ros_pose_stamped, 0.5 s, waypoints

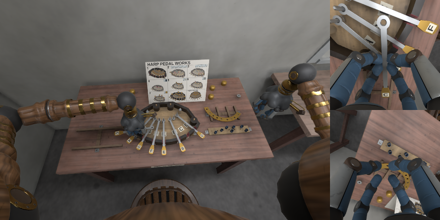R 494 -574 222, 0 0 -100, 31 95 0, 28, tips 0 -24 179, 24 0 179, 0 24 179, -24 0 179. L 483 124 121, -2 -1 -100, -67 -74 2, 12, tips 0 16 177, 16 -3 177, 3 -15 176, -14 3 176. Base. Head -4 58. Camera 105 -7 934, 52 -4 -85, -8 -100 0
right_pose: {position: {x: 0.4936, y: -0.5741, z: 0.2215}, orientation: {x: 0.155, y: 0.988, z: -0.002, w: 0.001}}
right_gripper: {position: 0.0285}
right_thumb: {thumb_x: 0.0000, thumb_y: -0.0240, thumb_z: 0.1787}
right_index: {index_x: 0.0240, index_y: -0.0002, index_z: 0.1785}
right_middle: {middle_x: 0.0000, middle_y: 0.0240, middle_z: 0.1785}
right_ring: {ring_x: -0.0240, ring_y: -0.0002, ring_z: 0.1785}
left_pose: {position: {x: 0.4827, y: 0.1242, z: 0.1215}, orientation: {x: 0.933, y: -0.361, z: -0.008, w: 0.010}}
left_gripper: {position: 0.0120}
left_thumb: {thumb_x: 0.0000, thumb_y: 0.0163, thumb_z: 0.1765}
left_index: {index_x: 0.0156, index_y: -0.0026, index_z: 0.1765}
left_middle: {middle_x: 0.0025, middle_y: -0.0153, middle_z: 0.1765}
left_ring: {ring_x: -0.0143, ring_y: 0.0027, ring_z: 0.1761}
base: {forward: 0.0000, left: 0.0000, turn_left: 0.000}
head: {pan: -0.076, tilt: 1.013}

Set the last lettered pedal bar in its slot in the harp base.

right_pose: {position: {x: 0.4935, y: -0.5739, z: 0.2220}, orientation: {x: 0.155, y: 0.988, z: -0.002, w: 0.001}}
right_gripper: {position: 0.0290}
right_thumb: {thumb_x: 0.0000, thumb_y: -0.0239, thumb_z: 0.1787}
right_index: {index_x: 0.0244, index_y: -0.0004, index_z: 0.1789}
right_middle: {middle_x: 0.0000, middle_y: 0.0246, middle_z: 0.1790}
right_ring: {ring_x: -0.0244, ring_y: -0.0004, ring_z: 0.1789}
left_pose: {position: {x: 0.4896, y: 0.0352, z: 0.1302}, orientation: {x: 1.000, y: -0.024, z: -0.010, w: 0.008}}
left_gripper: {position: 0.0000}
left_thumb: {thumb_x: 0.0010, thumb_y: -0.0017, thumb_z: 0.1655}
left_index: {index_x: -0.0093, index_y: 0.0157, index_z: 0.1585}
left_middle: {middle_x: -0.0064, middle_y: 0.0097, middle_z: 0.1595}
left_ring: {ring_x: 0.0087, ring_y: -0.0145, ring_z: 0.1592}
